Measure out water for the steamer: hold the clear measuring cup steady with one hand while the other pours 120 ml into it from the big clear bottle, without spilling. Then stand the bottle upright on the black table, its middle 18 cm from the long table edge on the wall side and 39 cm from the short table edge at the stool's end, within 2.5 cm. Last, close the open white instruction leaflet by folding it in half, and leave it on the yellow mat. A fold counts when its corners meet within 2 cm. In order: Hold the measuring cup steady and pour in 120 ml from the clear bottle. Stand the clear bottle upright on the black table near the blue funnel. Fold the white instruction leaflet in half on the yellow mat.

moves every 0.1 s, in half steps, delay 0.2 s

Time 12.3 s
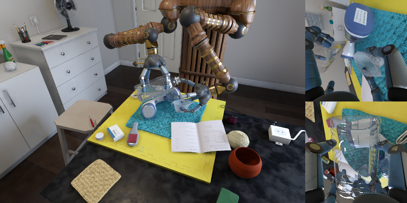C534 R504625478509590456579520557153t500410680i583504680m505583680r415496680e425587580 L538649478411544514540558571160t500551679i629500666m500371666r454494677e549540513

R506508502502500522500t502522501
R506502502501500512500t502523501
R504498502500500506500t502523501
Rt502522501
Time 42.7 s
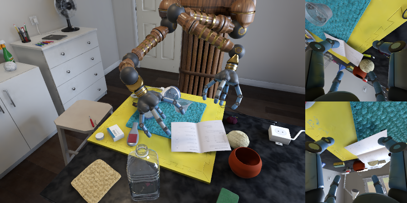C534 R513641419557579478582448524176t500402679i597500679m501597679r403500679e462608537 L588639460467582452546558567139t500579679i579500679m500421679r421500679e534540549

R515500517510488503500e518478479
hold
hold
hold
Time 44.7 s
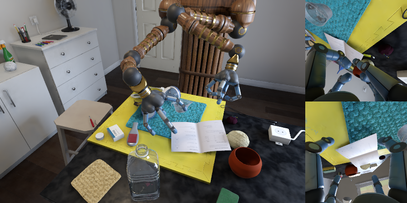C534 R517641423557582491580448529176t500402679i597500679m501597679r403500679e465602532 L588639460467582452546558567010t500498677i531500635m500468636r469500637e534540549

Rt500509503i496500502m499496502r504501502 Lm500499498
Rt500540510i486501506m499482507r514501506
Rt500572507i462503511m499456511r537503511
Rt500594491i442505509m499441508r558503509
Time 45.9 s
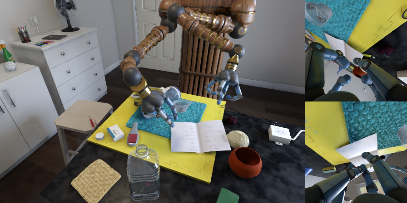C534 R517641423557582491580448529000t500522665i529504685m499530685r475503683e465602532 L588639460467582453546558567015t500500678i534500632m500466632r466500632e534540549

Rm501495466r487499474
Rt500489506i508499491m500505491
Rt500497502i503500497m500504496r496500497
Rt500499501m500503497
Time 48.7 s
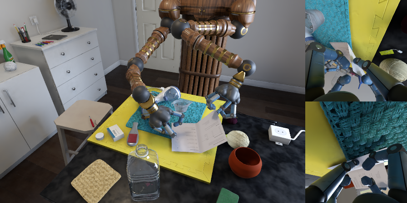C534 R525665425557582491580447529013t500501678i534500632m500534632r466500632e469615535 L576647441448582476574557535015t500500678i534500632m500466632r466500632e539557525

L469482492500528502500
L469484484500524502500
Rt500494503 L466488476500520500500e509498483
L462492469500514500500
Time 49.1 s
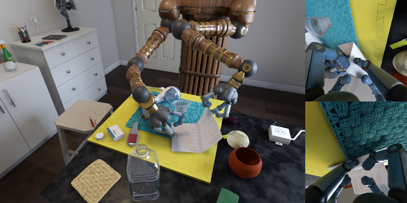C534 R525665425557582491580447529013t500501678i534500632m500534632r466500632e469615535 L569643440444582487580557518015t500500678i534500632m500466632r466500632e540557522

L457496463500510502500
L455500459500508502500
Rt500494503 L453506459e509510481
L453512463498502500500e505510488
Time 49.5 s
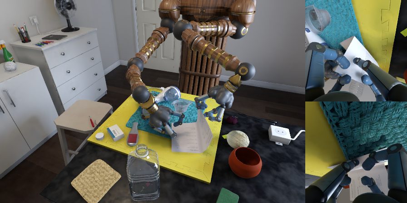C534 R525665425557582491580447529014t500501678i534500632m500534632r466500632e469615535 L559642433443582494581557509015t500500678i534500632m500466632r466500632e541557519

L456518471e502514494
Rt500494504 L456524479
R496498502 L467522488
R488492503 L482514499
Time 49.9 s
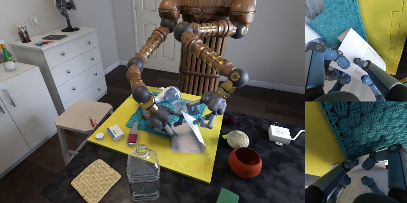C534 R525665425557582491580447529014t500500678i534500632m500534632r466500632e469615535 L549646425443582495582557508015t500500678i534500632m500466632r466500632e542559517

R472486504t500493503 L490510505
R452482505 L491512509
R442476506 L489518509
R440470506500498500500t500503499 L487524509
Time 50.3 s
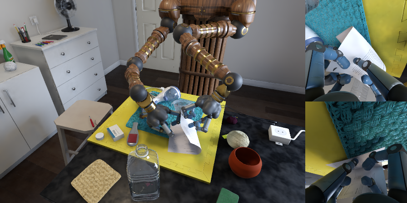C534 R520663425557582491580448529019t500496681i534500632m500534632r466500632e468614535 L544649424443582495582557508014t500500678i534500632m500466632r466500632e541562518

R448468506t500505497 L485528509
R462468505t500505497 L487530509e498516502
R476474504t500503498 L491530509e502512496
R488482503e498480494 L494528506e502518496
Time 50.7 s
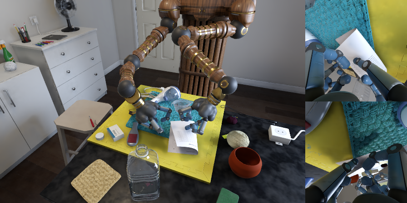C534 R507657426557581491580447530016t500498680i534500632m500534632r466500632e464611537 L541655426443582495582557508014t500500678i534500632m500466632r466500632e540565521

R496490500 L496526504
L496522504
R502498502 L500514502
L502504502
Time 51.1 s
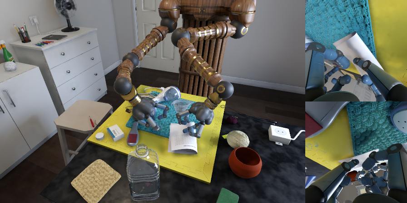C534 R505654426557582491580448530015t500500679i534500632m500534632r466500632e462607537 L539662427443582495582557508014t500500678i534500632m500466632r466500632e539568521

L502500502
hold
Lt500500501
L500498502
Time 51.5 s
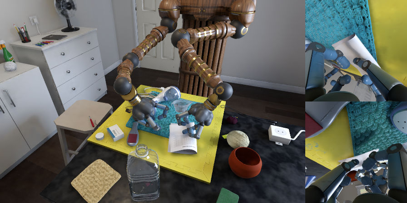C534 R504654427557582491580447530015t500500679i534500632m500534632r466500632e462607537 L538663428443582494582557508014t500500678i534500632m500466632r466500632e539569521

L494498504
L491498509t500501500
L487498511t500503501
L487498511t500502500
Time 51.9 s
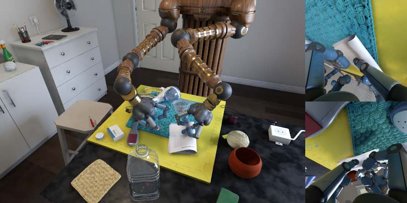C534 R505654426557582491580447530015t500500679i534500632m500534632r466500632e462607537 L537663428443582494582557508014t500500679i534500632m500466632r466500632e539569522

L489498511
L493498509
L494498504
Lt500499500
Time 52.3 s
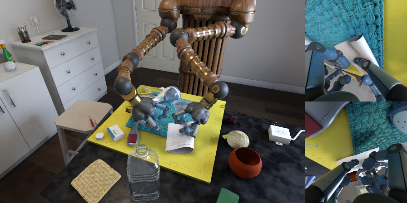C534 R505654427557582491580447530015t500500679i534500632m500534632r466500632e462607537 L534663430443582494582557508015t500501679i534500632m500466632r466500632e537569525

L500498502
hold
hold
R502498502502502500500
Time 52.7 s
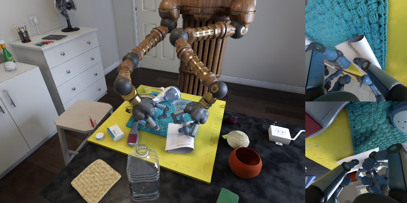C534 R505654426557582491580447530015t500500679i534500632m500534632r466500632e462607537 L534663431443582494582557508014t500500679i534500632m500466632r466500632e537569526

R502498500510512499500e509496491 L500500502e503498492
R504498498518524499500 L498500502
R504498496522528498500 L498500502t500501500
R504498496524528498500 L498500502
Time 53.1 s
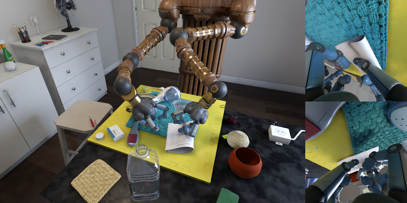C534 R504654426557582492581446522015t500500679i534500632m500534632r466500632e462607537 L533663431443582494582557508014t500500679i534500632m500466632r466500632e537568526

R504500496524528498500 L498500502
R504500496522528498500
R504498498522528498500 L500498502
R506498498522528498500
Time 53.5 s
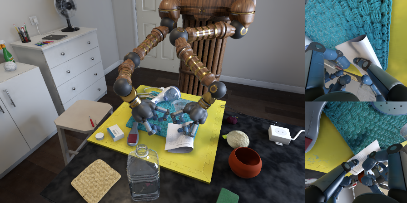C534 R505654425557582494582443493015t500500679i534500632m500534632r466500632e465606534 L532663431443582494582557508015t500500678i534500632m500466632r466500632e537568526

R514502497520524499500
R524506498518520499500 Lt500500501
R538512499512514499500e519498487
R548518499506508500500
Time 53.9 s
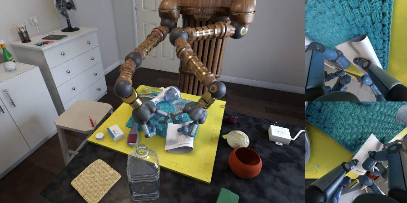C534 R506655424557582496577445468015t500500679i534500632m500534632r466500632e467605532 L532663431443582494582557508015t500500679i534500632m500466632r466500632e537568526

R550522500502504500500
R548524501
R534524502
R524522502500500500500 Lt500501500
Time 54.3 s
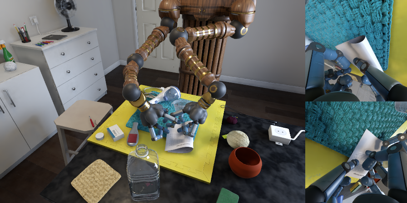C534 R516659424558582497575446461014t500500679i534500632m500534632r466500632e470607531 L532663431443582494582557508014t500500679i534500632m500466632r466500632e537568526

R514518501
R508516501 L502494500t500501499
R504510502 L510476501
L518458503
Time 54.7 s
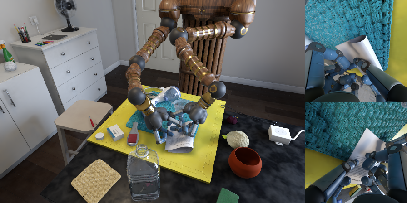C534 R520664423558582497575446461014t500500679i534500632m500534632r466500632e473610530 L532663431443582494582557508015t500500679i534500632m500466632r466500632e537568526

L531456508500502502500
Rt500497502 L543464513500504500500t500499501e507480487
L553474516500506500500
Rt500496502 L558482520502508500500t500499500
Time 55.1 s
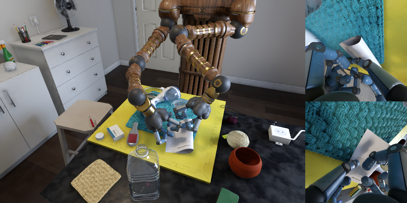C534 R520665424558582497575446461012t500502677i534500632m500534632r466500632e473610530 L537655432443582495581558507015t500501678i534500632m500466632r466500632e537565527

L560490522502508500500
Rt500495502 L554494520500506500500
Rt500495503 L533496512500504500500
L512498505
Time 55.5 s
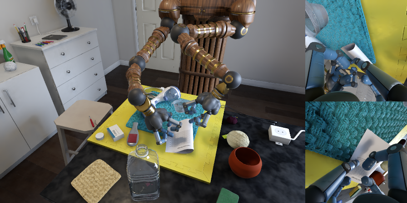C534 R521665423558582497575446461013t500502678i534500632m500534632r466500632e473611530 L549652436443582497582557503014t500500679i534500632m500466632r466500632e538563524

Rt500495503 Le505496490
hold
Rt500494503
L500500502
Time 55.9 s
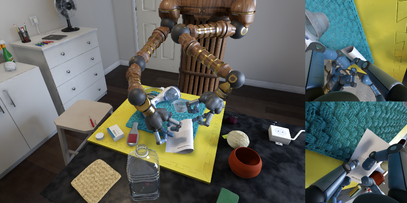C534 R521665423558582497575446461013t500501678i534500632m500534632r466500632e473610530 L552652437443582498582557502014t500500679i534500632m500466632r466500632e539563523

L494506500
Rt500494503 L488514499
L488524501
Rt500493503 L492530503
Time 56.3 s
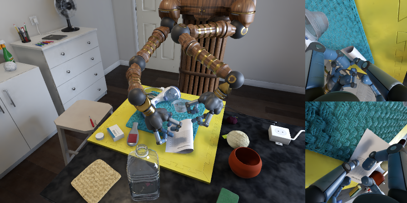C534 R521665423558582497575446461014t500501678i534500632m500534632r466500632e473610530 L551653437443582498582557502014t500500679i534500632m500466632r466500632e539563523

L494530500
L496524500
L498516502
Rt500494504 L500504502
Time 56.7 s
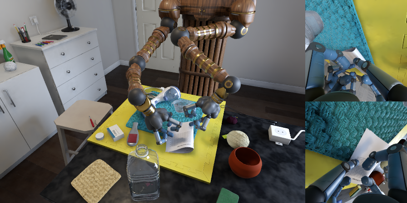C534 R521665423558582497575446461014t500500678i534500632m500534632r466500632e473610530 L548659437443582499582557502014t500500679i534500632m500466632r466500632e538567523

L502486502e504488494
Rt500493504 L504468500t500501500
L506454494
L505452482
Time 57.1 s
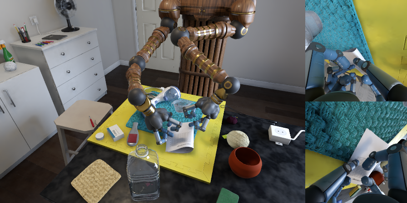C534 R521665423558582497575446461013t500501679i534500632m500534632r466500632e473611530 L548659437443582498582558502014t500500679i534500632m500466632r466500632e538567523

L498464450e519488462
L494480422e532498440
Rt500492503 L493492404e541512427
L491498400e545518427
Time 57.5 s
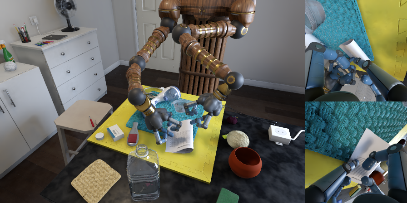C534 R521664423558582496574445462014t500500679i534500632m500534632r466500632e473610530 L548650430443582498582557502015t500501679i534500632m500466632r466500632e540562521

L489502405e549518426
Rt500492504 L490506415t500499500
L494518444
L498528474
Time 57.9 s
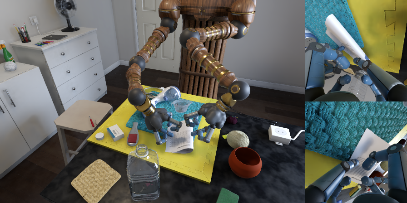C534 R521665423558582497575446461015t500500678i534500632m500534632r466500632e473611530 L545650408443582500582557502015t500501679i534500632m500466632r466500632e549565505

L498532494
L496534500
Rt500493504 L494534502e506520494
L494530502
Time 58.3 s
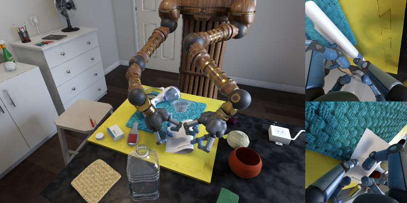C534 R521665423558582497575446461015t500499678i534500632m500534632r466500632e473611530 L544657402443582499582557502014t500500679i534500632m500466632r466500632e554570499

L496520502t500501500
L500506502500500500500
Rt500493504 L502482502
L504464504
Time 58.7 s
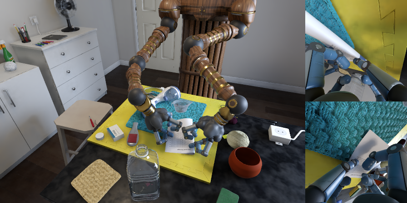C534 R521665423558582497575446461015t500500678i534500632m500534632r466500632e473610530 L543662403443582499582557502014t500500678i534500632m500466632r466500632e554573499

L507452508
L509448515e496472504
L513460541e484472521
L515480567e473484536
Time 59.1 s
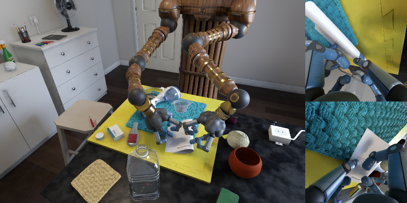C534 R521665423558582497575446461014t500500679i534500632m500534632r466500632e473610530 L544654404443582498582557502015t500500678i534500632m500466632r466500632e553570500

L511496573e469494544
L510506561e478500532
L507516538
L503524518
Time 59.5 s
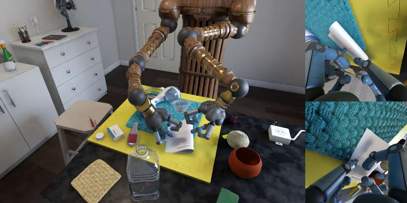C534 R521664423558582497575446462014t500500679i534500632m500534632r466500632e473610530 L547651417443582498582558502015t500500678i534500632m500466632r466500632e546564509

L500530506
L498530502
L496528502
L494524502
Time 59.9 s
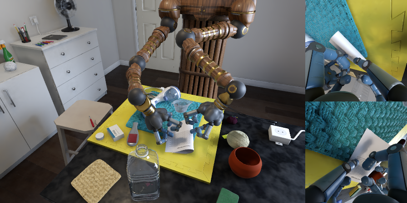C534 R521664423558582497575446461014t500500679i534500632m500534632r466500632e473610530 L547656420443582499582557502015t500500678i534500632m500466632r466500632e545567512

L496516502
L500506502
hold
hold
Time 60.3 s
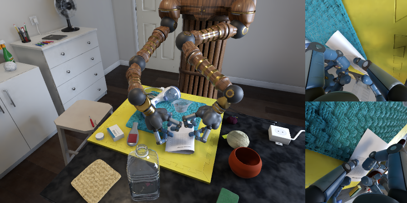C534 R521664423558582497575446461014t500500679i534500632m500534632r466500632e473610530 L546661420443582499582557502015t500500678i534500632m500466632r466500632e545570512

Lt500500501
R502498504
R502490504 L504500500e505498490
R502488502 L508500499
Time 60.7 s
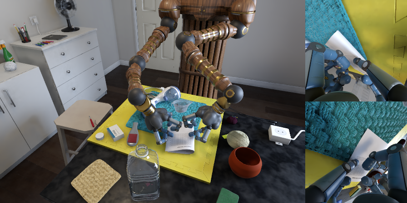C534 R521664423558582497575446461015t500500679i534500632m500534632r466500632e473610530 L546661421443582499582557502015t500500679i534500632m500466632r466500632e544570512

R500490502 L512502501
Rt500497501 L512506501t500501500
R502496502t500499500 L512508501
Rt500501499 L512510499
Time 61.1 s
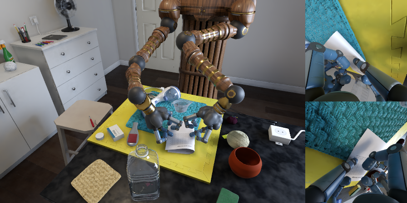C534 R521663423558582497575446461020t500495682i534500632m500534632r466500632e473610530 L547661420443582499582557502014t500499679i534500632m500466632r466500632e545570511

Rt500502499 L510512499
Rt500504498 L508510501
Rt500504498 L506506502t500501500
R500500504t500504498 L504504502
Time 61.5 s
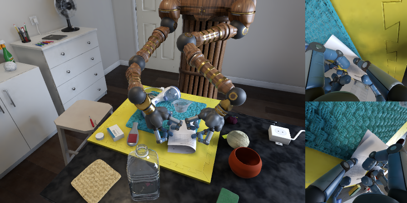C534 R521662423558582497575446461019t500496681i534500632m500534632r466500632e473610530 L549664420443582499582557502014t500500678i534500632m500466632r466500632e546572510

R500504504t500502499 Lt500502501
R502508502
R502508502 Lt500503502
R502506502
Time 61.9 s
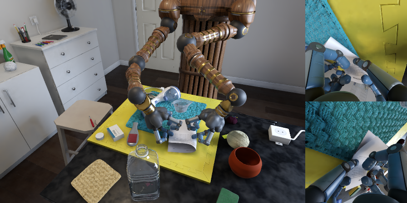C534 R521663424558582497575446461015t500500679i534500632m500534632r466500632e472610530 L550665420443582499582557502013t500499678i534500632m500466632r466500632e546573509

hold
Lt500503502
Rt500499501
Lt500504502
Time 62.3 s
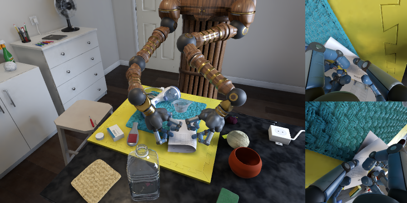C534 R521664424558582497575446461014t500501678i534500632m500534632r466500632e473611530 L550665420443582499582557502014t500499678i534500632m500466632r466500632e546572510

L502490502
Rt500498501 L502472502
L502458496e503478492
Re508492493 L501454486t500499500e509476487
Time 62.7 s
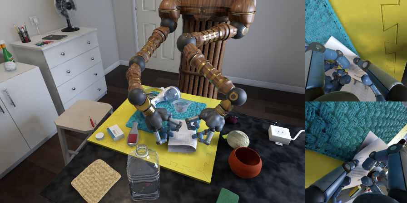C534 R521664423558582497575446461013t500501678i534500632m500534632r466500632e473611530 L550663420443582499582557502016t500501679i534500632m500466632r466500632e546572510

Rt500497501 L499464462t500498499e522488468
L495484432t500497499e536506449
L492496414e549514434
L492506414
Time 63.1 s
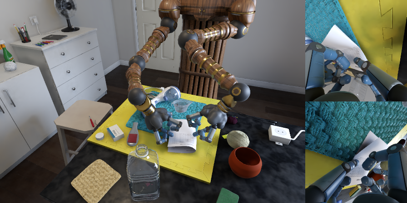C534 R521664424558582497575446461014t500501678i534500632m500534632r466500632e473610530 L549655414443582499582557502016t500501679i534500632m500466632r466500632e547567508

Rt500498502 L493518436
L498530470t500501500
L499538492
L500544500t500500499e510528493
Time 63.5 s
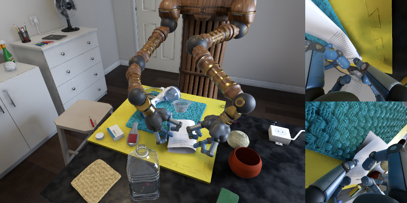C534 R521664423558582497575446461014t500500679i534500632m500534632r466500632e473610530 L547658398443582500582557502014t500500679i534500632m500466632r466500632e557571495

L500534502
L500518502
L502494502t500501501
Rt500496501 L502470502
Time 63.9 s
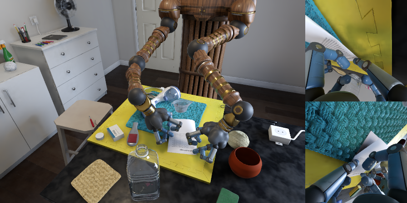C534 R521664423558582497575446461014t500501679i534500632m500534632r466500632e473610530 L547666397443582499582557502014t500499678i534500632m500466632r466500632e559576494

L501456510
Re510498493 L502454522e489474511
L507466536
L510486551
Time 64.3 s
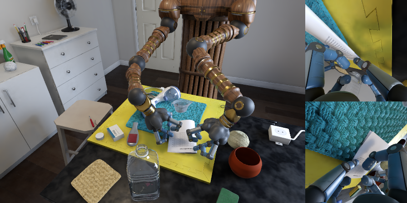C534 R521664423558582497575446461014t500500678i534500632m500534632r466500632e473610530 L547660399443582498582557502015t500500679i534500632m500466632r466500632e557574495

Rt500497502 L507508548
L504528526
L503538508e507524491
Rt500497502 L502538502e511522487
